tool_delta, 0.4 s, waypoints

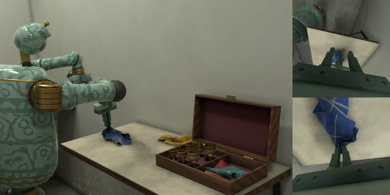R -245 513 1806, 1 99 12, -78 9 -62, 9. L -366 378 1915, 18 97 -17, 78 -4 62, 39. Base. Camera 586, -2 21 98, 100 8 0

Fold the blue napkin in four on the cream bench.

R486499522500500500496 L500500500 B500500500
